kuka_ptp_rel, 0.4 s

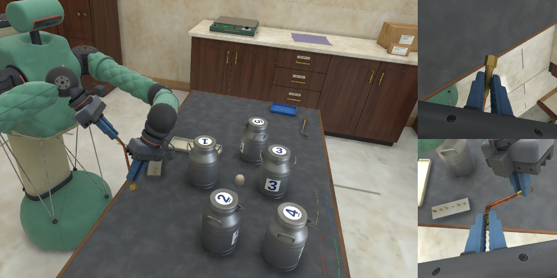R joints 90 64 -65 121 -98 79 29, 732 -284 1043, 56 26 -79, 47 -88 4, 7. L joints 85 -6 -63 57 -85 94 43, 839 -329 949, -25 -42 -87, -29 -83 48, 11. Torso joints 463. Base. Camera 1339 -890 1563, -35 77 -54, 89 45 7

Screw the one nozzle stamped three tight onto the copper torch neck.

R: PTP_REL {A1 -1.25, A2 -0.31, A3 1.32, A4 0.05, A5 -0.52, A6 0.71, A7 46.48}
R: GRIP(0.0)
L: PTP_REL {A1 -0.10, A2 0.03, A3 -0.04, A4 0.06, A5 -0.05, A6 -0.07, A7 -0.02}
L: GRIP(0.0)
SET_torso({t1 1.6})
